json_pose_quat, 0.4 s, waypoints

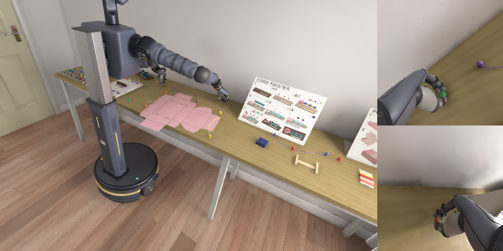R 515 -562 30, 0 0 -100, 70 -71 0, 6, tips 14 34 124, 25 55 127, 6 56 125, -10 40 62, -21 39 57. L 499 -7 23, 0 0 -100, -100 1 0, 11, tips 15 -33 124, 24 -58 126, 6 -59 125, -10 -40 60, -22 -40 54. Base. Camera -760 -956 723, 72 37 -59, 51 -86 8
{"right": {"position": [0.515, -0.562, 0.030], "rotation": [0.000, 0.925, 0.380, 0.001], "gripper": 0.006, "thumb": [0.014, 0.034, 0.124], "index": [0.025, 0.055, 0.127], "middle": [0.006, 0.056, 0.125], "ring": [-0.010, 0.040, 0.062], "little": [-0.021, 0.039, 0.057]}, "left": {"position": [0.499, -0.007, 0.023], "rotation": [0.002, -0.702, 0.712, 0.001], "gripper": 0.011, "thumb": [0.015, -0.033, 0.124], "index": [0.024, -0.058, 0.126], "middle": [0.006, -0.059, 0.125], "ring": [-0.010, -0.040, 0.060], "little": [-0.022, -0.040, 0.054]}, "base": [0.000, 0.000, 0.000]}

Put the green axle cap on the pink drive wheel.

{"right": {"position": [0.517, -0.477, 0.075], "rotation": [0.000, 0.906, 0.423, 0.001], "gripper": 0.000, "thumb": [0.016, 0.040, 0.123], "index": [0.023, 0.050, 0.125], "middle": [0.006, 0.054, 0.125], "ring": [-0.010, 0.042, 0.060], "little": [-0.021, 0.040, 0.055]}, "left": {"position": [0.501, 0.012, 0.060], "gripper": 0.000, "thumb": [0.015, -0.040, 0.123], "index": [0.023, -0.053, 0.125], "middle": [0.006, -0.057, 0.125], "ring": [-0.010, -0.041, 0.059], "little": [-0.021, -0.040, 0.054]}}
